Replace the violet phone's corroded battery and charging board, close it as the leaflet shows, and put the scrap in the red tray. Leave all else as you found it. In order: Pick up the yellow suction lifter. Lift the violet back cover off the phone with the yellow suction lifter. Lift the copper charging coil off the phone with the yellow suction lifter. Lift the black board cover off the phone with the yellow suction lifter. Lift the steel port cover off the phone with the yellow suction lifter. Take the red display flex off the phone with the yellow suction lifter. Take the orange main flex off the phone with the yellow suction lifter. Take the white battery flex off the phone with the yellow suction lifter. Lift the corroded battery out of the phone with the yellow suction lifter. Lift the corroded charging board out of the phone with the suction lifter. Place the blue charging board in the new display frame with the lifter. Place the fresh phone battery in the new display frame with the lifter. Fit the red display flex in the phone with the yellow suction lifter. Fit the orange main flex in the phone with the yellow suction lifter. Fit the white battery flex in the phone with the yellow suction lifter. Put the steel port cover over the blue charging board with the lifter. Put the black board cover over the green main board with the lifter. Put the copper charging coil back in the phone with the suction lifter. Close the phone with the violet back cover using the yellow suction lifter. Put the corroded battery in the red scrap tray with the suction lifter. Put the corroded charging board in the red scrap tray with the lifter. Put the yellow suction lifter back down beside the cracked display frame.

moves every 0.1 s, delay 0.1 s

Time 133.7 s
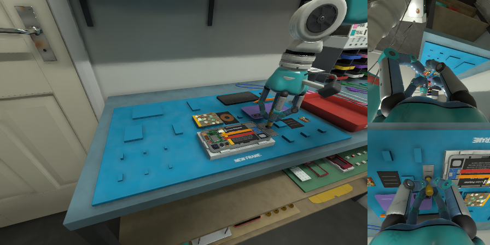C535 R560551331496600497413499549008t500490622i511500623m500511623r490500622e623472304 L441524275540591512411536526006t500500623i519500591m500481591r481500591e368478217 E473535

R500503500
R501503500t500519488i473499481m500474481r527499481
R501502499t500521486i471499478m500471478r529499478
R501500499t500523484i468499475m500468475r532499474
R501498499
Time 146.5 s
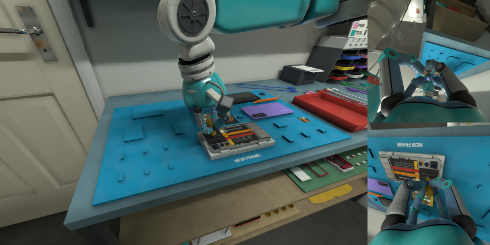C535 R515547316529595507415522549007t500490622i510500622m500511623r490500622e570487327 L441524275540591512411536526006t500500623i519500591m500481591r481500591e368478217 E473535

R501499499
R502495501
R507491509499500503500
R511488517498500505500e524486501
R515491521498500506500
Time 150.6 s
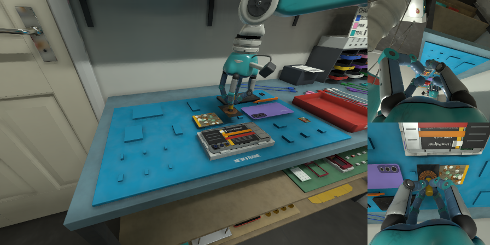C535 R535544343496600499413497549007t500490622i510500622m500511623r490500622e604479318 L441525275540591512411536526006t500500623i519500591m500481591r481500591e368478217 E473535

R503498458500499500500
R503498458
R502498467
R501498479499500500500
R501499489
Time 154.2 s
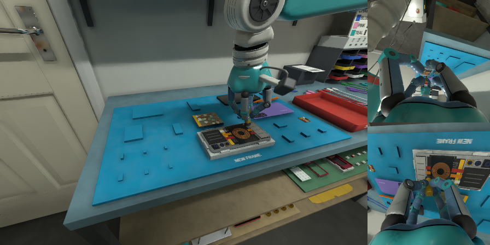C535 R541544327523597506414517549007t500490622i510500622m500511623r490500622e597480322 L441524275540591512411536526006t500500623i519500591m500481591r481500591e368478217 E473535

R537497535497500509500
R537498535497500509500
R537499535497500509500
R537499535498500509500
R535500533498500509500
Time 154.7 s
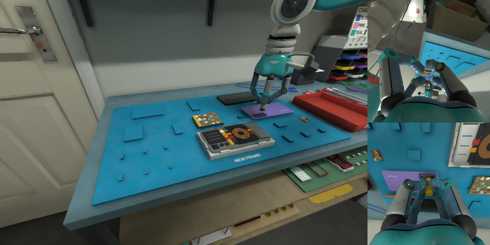C535 R561544346506600500412505548007t500490622i510500622m500511623r490500622e616471311 L441524275540591512411536526006t500500623i519500591m500481591r481500591e368478217 E473535

R528502526498500507500
R520504518499500505500
R510502509
R503499502
hold
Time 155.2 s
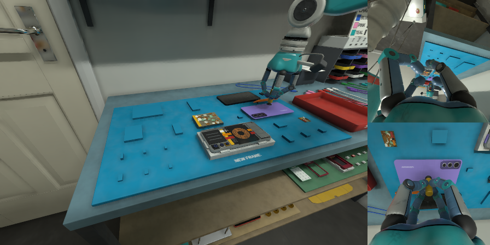C535 R572546357496600498412497548007t500490622i510500622m500511623r490500622e620469307 L441524275540591512411536526006t500500623i519500591m500481591r481500591e368478217 E473535

hold
R499505498
R499510496500500499500
R499509497e497502503
R499506499
R500504499
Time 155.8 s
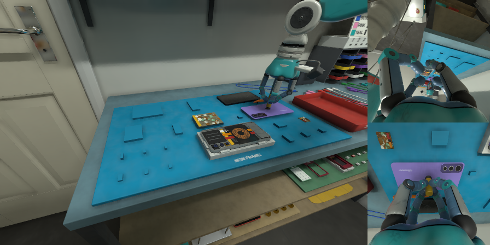C535 R571550356497600498412498548007t500490622i510500622m500511623r490500622e619470308 L441524275540591512411536526006t500500623i519500591m500481591r481500591e368478217 E473535

R501503499
R501502499
hold
R501499499
R501497499
R501494499
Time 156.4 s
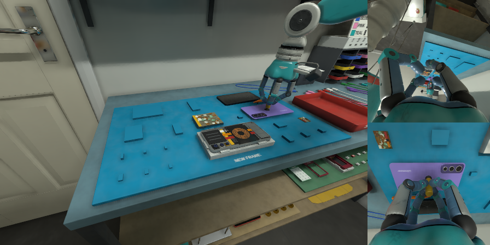C535 R571550356497600499412498548007t500490622i510500622m500511623r490500622e619471308 L441524275540591512411536526006t500500623i519500591m500481591r481500591e368478217 E473535

R500491499
R500489500
R500488500
R500491499
hold
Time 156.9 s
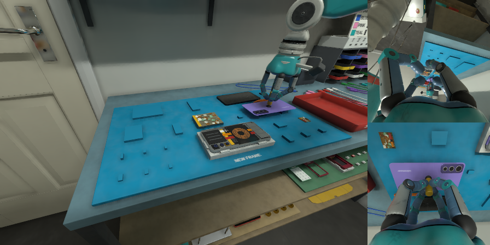C535 R571547356497600498412498548007t500490622i510500622m500511623r490500622e620469307 L441524275540591512411536526006t500500623i519500591m500481591r481500591e368478217 E473535

hold
hold
R495493495
R488489488
R478491479
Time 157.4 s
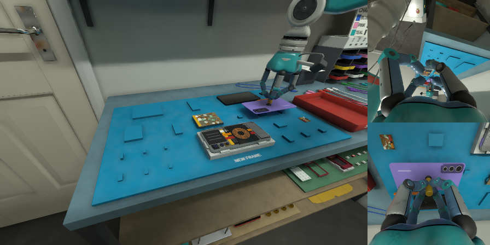C535 R570545354497600498412498548007t500490622i510500622m500511623r490500622e620468307 L441524275540591512411536526006t500500623i519500591m500481591r481500591e368478217 E473535

R470496471
R466498467
R465498466
R465497466
R465498466
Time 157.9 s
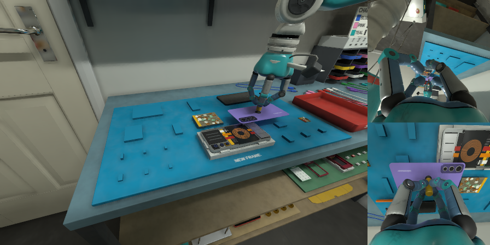C535 R552543338497600499412498548007t500490622i510500622m500511623r490500622e618470309 L441524275540591512411536526006t500500623i519500591m500481591r481500591e368478217 E473535

R465498467
R467498468e480512514
R473498473t500522485e479509513
R480498480
R487498486
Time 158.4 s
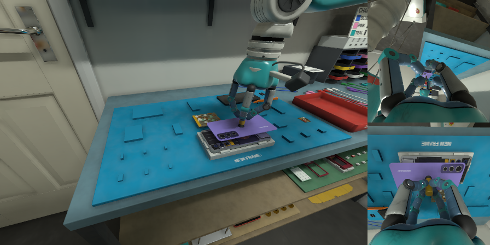C535 R535543322497600498412498548007t500490622i510500622m500511623r490500622e608476316 L441524275540591512411536526006t500500623i519500591m500481591r481500591e368478217 E473535

R493498492
R497498496500500500500
hold
hold
R500503500500500499500
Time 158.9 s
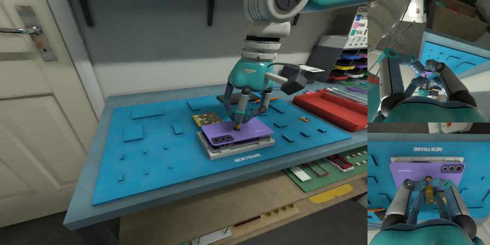C535 R532543319497600498412498548007t500490622i510500622m500511623r490500622e605478318 L441524275540591512411536526006t500500623i519500591m500481591r481500591e368478217 E473535

R500508499
R500507499
R500504499
R500503499
R501504499
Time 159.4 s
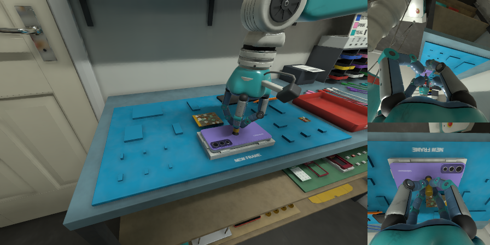C535 R532547319498600498412499548007t500490622i510500622m500511623r490500622e604480318 L441524275540591512411536526006t500500623i519500591m500481591r481500591e368478217 E473535

hold
hold
R498503498502500494500
R496503498504500487500
R494504498504500485500
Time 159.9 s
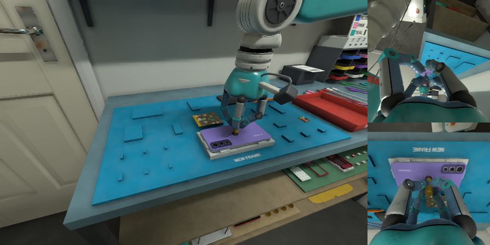C535 R531547319501600500412501548007t500490622i510500622m500510622r490500622e602481320 L441524275540591512411536526006t500500623i519500591m500481591r481500591e368478217 E473535

R494504497504500485500
R494505497504499485500
R495505498504500486500
R498502498502500492500
R500499499
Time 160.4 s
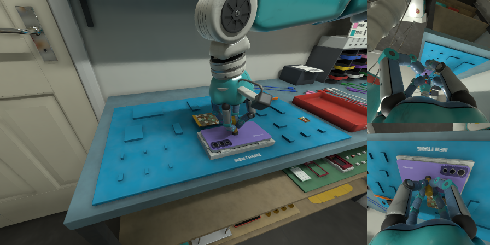C535 R529547318530595508416522549007t500490622i510500622m500510622r490500622e584485326 L441524275540591512411536526006t500500623i519500591m500481591r481500591e368478217 E473535

R501500500500500499500
R501502499
R501499499
R501495500
R499489504499500502500
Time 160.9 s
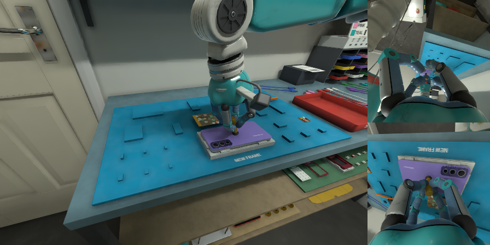C535 R529547318531595508416523549007t500490622i510500622m500511622r490500622e582485326 L441524275540591512411536526006t500500623i519500591m500481591r481500591e368478217 E473535

R495485510499500505500
R490489522497500509500
R485495532495500513500
R483498537495500515500
R485500536496501515500
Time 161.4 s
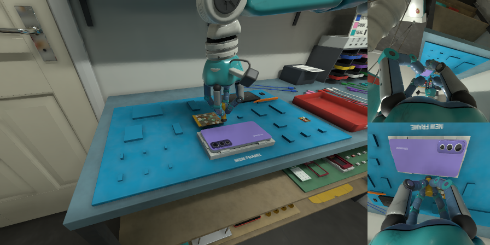C535 R523543329516599503413512548007t500490622i510500622m500511622r490500622e586482326 L441524275540591512411536526006t500500623i519500591m500481591r481500591e368478217 E473535

R488503528497501513500
R492506519498500510500
R496504509
R499500502
hold
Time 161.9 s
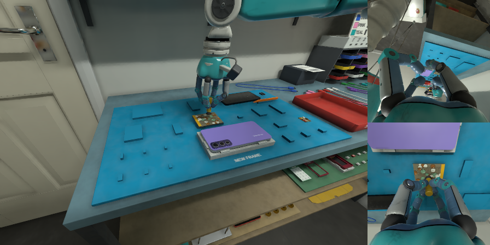C535 R518545341498600498412499548007t500490622i510500622m500511622r490500622e588484324 L441524275540591512411536526006t500500623i519500591m500481591r481500591e368478217 E473535

R501498499500500500500
hold
R500500499
R499505500
R499510500
R500510500499500501500
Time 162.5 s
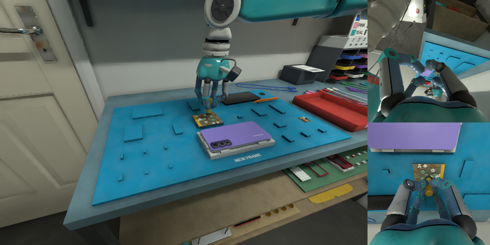C535 R518546341498600498412499548007t500490622i510500622m500511622r490500622e588485324 L441524275540591512411536526006t500500623i519500591m500481591r481500591e368478217 E473535

R500507499
R500504499500500500500
R500504499
hold
hold
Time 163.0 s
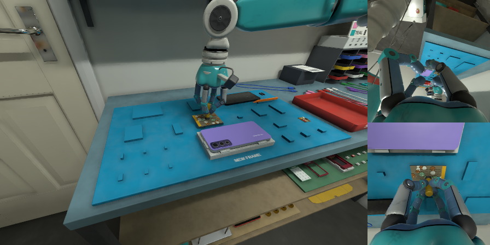C535 R517550341498600498412499548007t500490622i510500622m500510622r490500622e588487324 L441524275540591512411536526006t500500623i519500591m500481591r481500591e368478217 E473535

R501501499
R501499499
R501496499
R501493500
R500489500
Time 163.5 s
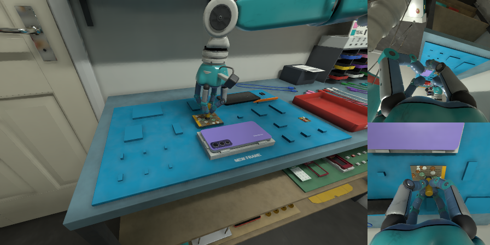C535 R518550341498600497412500548007t500490622i510500622m500511622r490500622e588486324 L441524275540591512411536526006t500500623i519500591m500481591r481500591e368478217 E473535

R500487499
R500490499
hold
hold
hold
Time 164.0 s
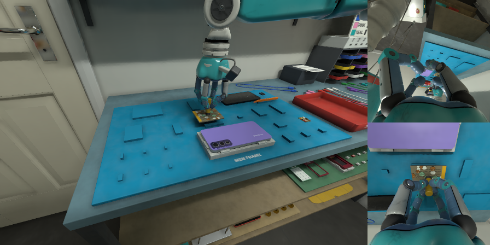C535 R518546341498600497412500548007t500490622i510500622m500511622r490500622e588485324 L441524275540591512411536526006t500500623i519500591m500481591r481500591e368478217 E473535

R508492501
R518486502
R533489504e528484492
R545495506
R551497507
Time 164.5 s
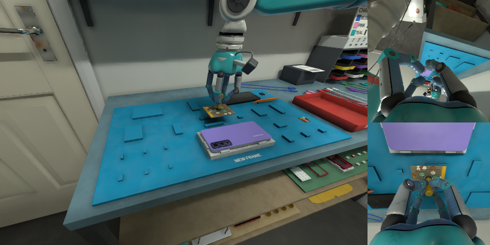C535 R528543343498600498412500548007t500490622i510500622m500511622r490500622e595481323 L441524275540591512411536526006t500500623i519500591m500481591r481500591e368478217 E473535

R552498507
R552498508
R552498508500501500500
R552498507
R552498507
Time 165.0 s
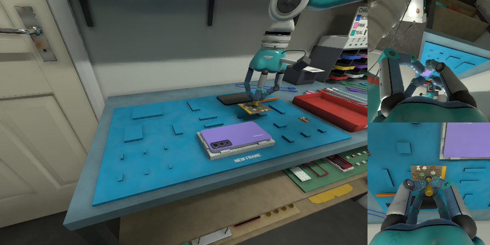C535 R557542347498600498413499549007t500490622i510500622m500510622r490500622e615472311 L441524275540591512411536526006t500500623i519500591m500481591r481500591e368478217 E473535

R552498508
R552498508
R552498507
R552498507
R552499508
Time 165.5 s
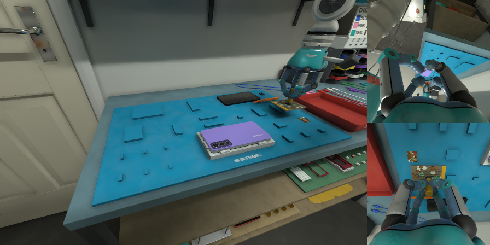C535 R586542351498600498413499549007t500490622i510500622m500510622r490500622e626462300 L441524275540591512411536526006t500500623i519500591m500481591r481500591e368478217 E473535

R552499508
R552498507500501500500
R552498507
R551499507
R549501507
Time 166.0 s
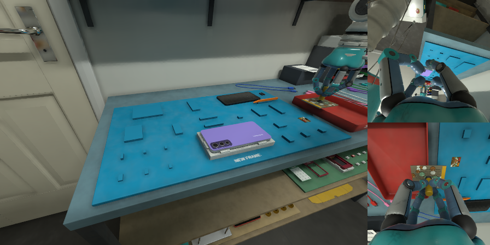C535 R615542356498600498413500549007t500490622i510500622m500510622r490500622e630457294 L441524275540591512411536526006t500500623i519500591m500481591r481500591e368478217 E473535

R539511506
R527521504
R514521501e497512507
R504514500
R500508500
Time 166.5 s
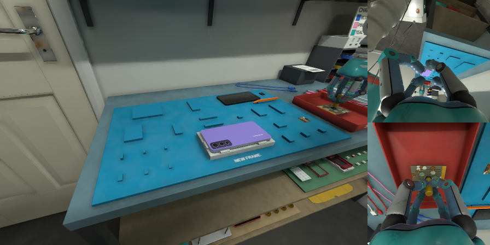C535 R630551358498600497413499549007t500490622i510500622m500510622r490500622e629463295 L441524275540591512411536526006t500500623i519500591m500481591r481500591e368478217 E473535

R500507498501500499500i468500474m501468475r531500476
R498504498502500494500
R496504497503500488500
R494504497503500486500
R493505497503500485500
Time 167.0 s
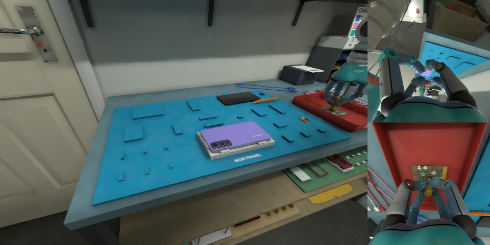C535 R630552358510599502413508550007t500490622i510500622m500510622r490500622e629463296 L441524275540591512411536526006t500500623i519500591m500481591r481500591e368478217 E473535

R493505496504500485500
R493506496504500487500
R496505498502500492500
hold
hold
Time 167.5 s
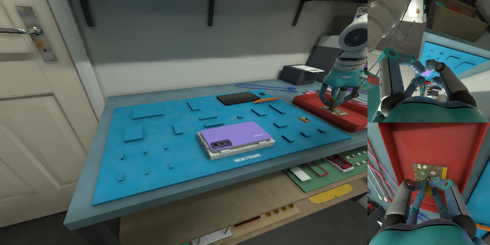C535 R627553358531595507417523551007t500490622i510500622m500510622r489500623e629462297 L441524275540591512411536526006t500500623i519500591m500481591r481500591e368478217 E473535

R499490498499500501500
R495478497499500503500
R485473493498499506500
R473474489497499509500
R463483485497500511500
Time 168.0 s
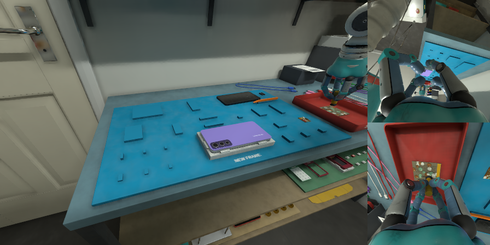C535 R622545355525597505415519549007t500490622i510500622m500511623r489500623e629457294 L441524275540591512411536526006t500500623i519500591m500481591r481500591e368478217 E473535

R458493483497500512500
R456499482496500512500
R457502483496499512500
R467508487497499510500
R480512491498500507500
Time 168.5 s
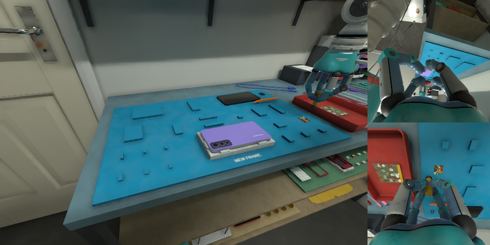C535 R599544347503600500412503548007t500490622i510500622m500510623r489500623e630454293 L441524275540591512411536526006t500500623i519500591m500481591r481500591e368478217 E473535

R491509495499500504500
hold
hold
hold
R500503499
R500508498500500499500
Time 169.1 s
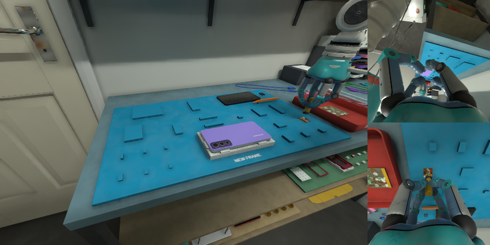C535 R595547345498600498412499548007t500490622i510500622m500510623r489500623e629457294 L441524275540591512411536526006t500500623i519500591m500481591r481500591e368478217 E473535

R500509498
R500507499501501499500
R501505499
R500503499
R500501499
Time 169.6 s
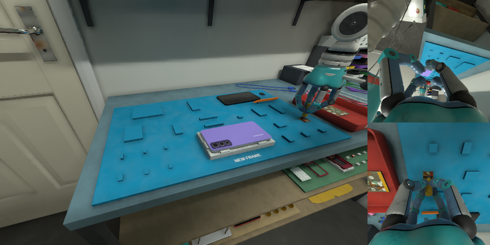C535 R595552344500600499412500548007t500490622i510500622m500510623r489500623e629459295 L441524275540591512411536526006t500500623i519500591m500481591r481500591e368478217 E473535

R499502499
R499502499
R498502499
R498502499
hold
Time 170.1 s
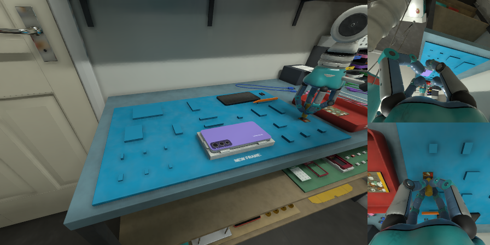C535 R595552345500600499413500548007t500490622i510500622m500510622r490500623e629459295 L441524275540591512411536526006t500500623i519500591m500481591r481500591e368478217 E473535

R497502498
hold
hold
R498502499
R499500499
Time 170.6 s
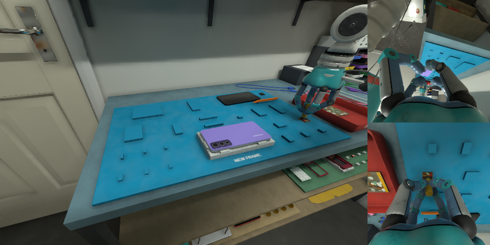C535 R594552344500600499413500548007t500490622i510500622m500510622r489500623e629459295 L441524275540591512411536526006t500500623i519500591m500481591r481500591e368478217 E473535

R500498499
R501495500
R502492500
R502489500
R501488500
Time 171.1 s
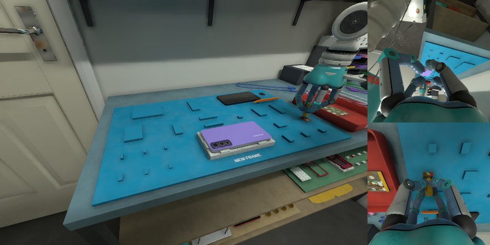C535 R595551344500600499412500548007t500490622i510500622m500511623r490500623e629458295 L441524275540591512411536526006t500500623i519500591m500481591r481500591e368478217 E473535

R500491500
hold
hold
hold
R503490499
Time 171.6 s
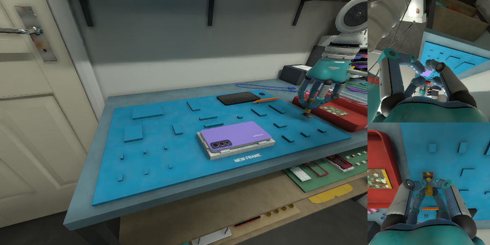C535 R595548344500600499412500548007t500490622i510500622m500511623r490500623e629457294 L441524275540591512411536526006t500500623i519500591m500481591r481500591e368478217 E473535

R506483500
R510484500
R516491501
R530495502i468501474m501468474r532501475
R544497502
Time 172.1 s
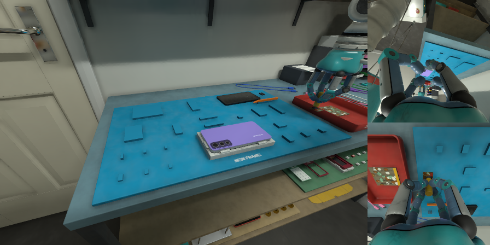C535 R601542345500600499412500548007t500490622i510500622m500511623r490500623e630452291 L441524275540591512411536526006t500500623i519500591m500481591r481500591e368478217 E473535

R552498502500501500500
R554500502
R552505503
R546511503
R530519501500500500500
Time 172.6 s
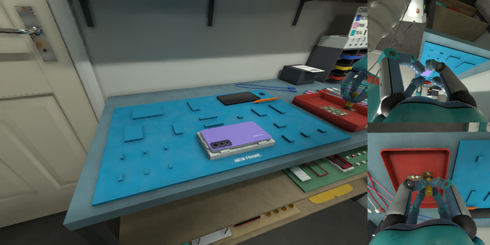C535 R626543346500600499413500549007t500490622i510500622m500511623r490500623e631449288 L441524275540591512411536526006t500500623i519500591m500481591r481500591e368478217 E473535

R514522500
R504518499
R501511499
R500508499
R500508499501501501500
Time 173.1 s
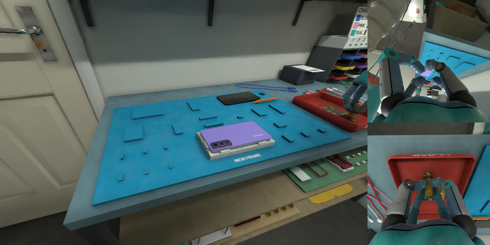C535 R635553347500600499413500549007t500490622i510500622m500510622r490500622e632456290 L441524275540591512411536526006t500500623i519500591m500481591r481500591e368478217 E473535

R501509497506501502500
R501509494512500504500i469500475m500469475
R502510492514500505500
R502510491514500505500
R501511490515500505500
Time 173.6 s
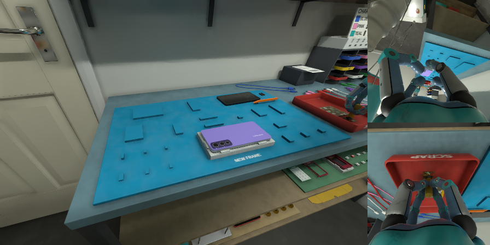C535 R635553346494598518413486548007t500490622i510500622m500511623r489500623e633451287 L441524275540591512411536526006t500500623i519500591m500481591r481500591e369478218 E473535

R501512490514500505500
R502512492507500503500
R501512495501500501500
hold
hold
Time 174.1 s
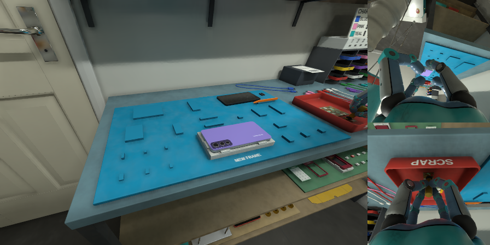C535 R636553345490593535414474544007t500491622i510500621m500511622r489500623e633446284 L441524275541591512411536527006t500500623i519500591m500481591r481500591e369478218 E473535

R499500499
R496487502497500500500
R488475511496500499500
R479467518495500499500
R470478527494499499500
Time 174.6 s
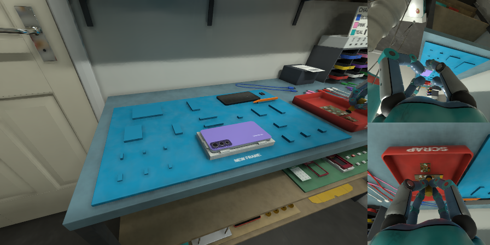C535 R632546347490595530414477545007t500490622i510500622m500511622r489500623e631443283 L441524275540591512411536526006t500500623i519500591m500481591r481500591e368478217 E473535

R464493534494499499500
R461498538495500498500
R460497539496500498500
R459497538496500498500
R459498537495500498500
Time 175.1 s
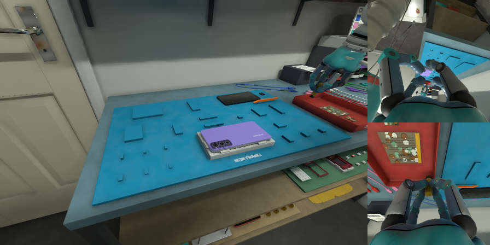C535 R611543366493598520413484547007t500490622i510500622m500511622r489500623e631456291 L441524275540591512411536526006t500500623i519500591m500481591r481500591e368478217 E473535

R459498538495499498500
R460498535495499498500
R465499521494500498500
R472501506494500498500
R483503499494499498500
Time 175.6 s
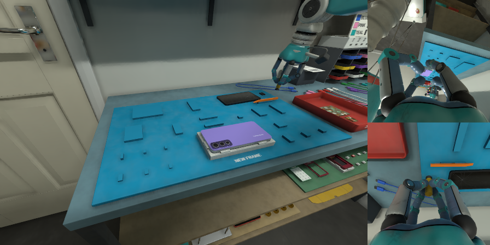C535 R591543382496599509413492548007t500490622i510500622m500511622r489500623e618476309 L441524275540591512411536526006t500500623i519500591m500481591r481500591e368478217 E473535

R493504499494499498500
R495504509495500498500
R493502521497500499500
R492501524498500499500
R494500520
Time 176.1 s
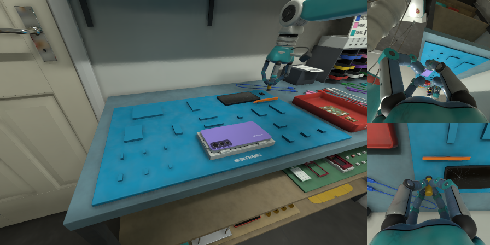C535 R586546388498600500412499548007t500490622i510500622m500511622r489500623e606481317 L441524275540591512411536526006t500500623i519500591m500481591r481500591e368478217 E473535

R497498510499500499500
hold
hold
hold
R500505499503500499500
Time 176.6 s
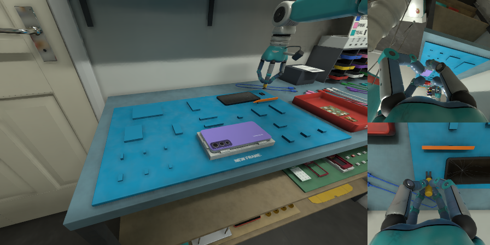C535 R584546392499600498412500548007t500490622i510500622m500511622r489500623e596483322 L441524275540591512411536526006t500500623i519500591m500481591r481500591e368478217 E473535

R500511499505500499500
R500510499503500499500
R501505499
R500504499
R500503499
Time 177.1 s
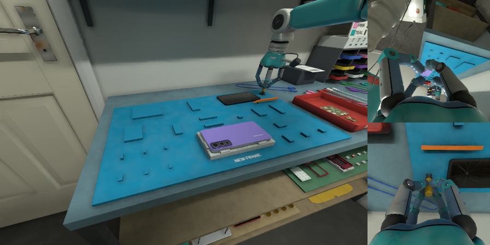C535 R584550392501600502412500548007t500490622i510500622m500511622r489500623e598485320 L441524275540591512411536526006t500500623i519500591m500481591r481500591e368478217 E473535

hold
hold
hold
Rt500512493i482500489m500482490r518500489
Rt500501500i499500500m500499500r501500500
Rt500498500i501500500m500501500r499500500
